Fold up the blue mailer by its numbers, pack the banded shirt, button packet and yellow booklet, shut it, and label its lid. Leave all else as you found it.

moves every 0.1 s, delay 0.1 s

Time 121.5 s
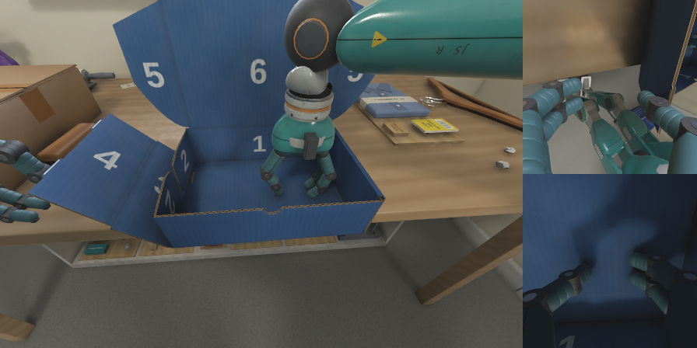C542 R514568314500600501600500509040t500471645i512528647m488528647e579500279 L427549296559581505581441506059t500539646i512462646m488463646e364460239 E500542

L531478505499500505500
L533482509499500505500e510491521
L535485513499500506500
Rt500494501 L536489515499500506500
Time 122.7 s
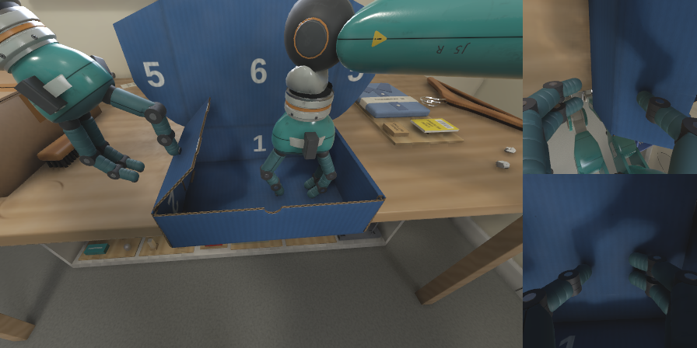C542 R514568314500600501600500509040t500471645i512528646m488529646e579500279 L459548310544590503590456507059t500539645i512462646m488463646e382462267 E500542

L519520504499500516500t500481497i500513498m500513498e534498530
L517519503499499513500t500473493i500521496m500521496e532499525
L511518503500499508500t500481495
Rm500503502 L504519502500500505500t500510504i500496502m500496502
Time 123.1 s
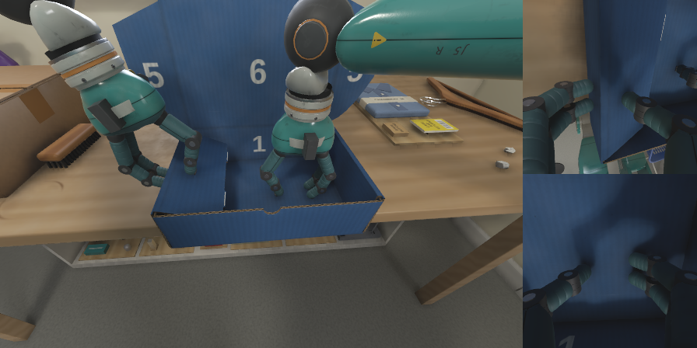C542 R514568314500600501600500509040t500471645i512528646m488528646e579500278 L466555311528596502596472507022t500517640i512478644m488478643e394463276 E500542

Ri500502501 L502521501t500514506i500494503m500494503
L501523501499500502500t500515506i500494504m500493504
L498520501t500495500i500502500m500501500
Rt500495502 L497516500500499503500t500478494i500511498m500513497
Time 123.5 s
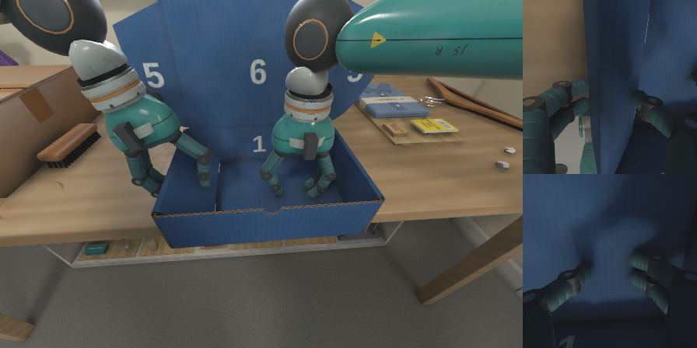C542 R514568314500600500600500509040t500471645i512528646m488528646e579500278 L466563311525597502596474507043t500532646i512471647m488471647e397467278 E500542

L497511500500500504500t500469488i500522493m500522493
L498506500499500503500t500475490i500520493m500519494
L499504500499500502500t500485495i500515496m500514497
L499503500t500493499i500509499m500508499
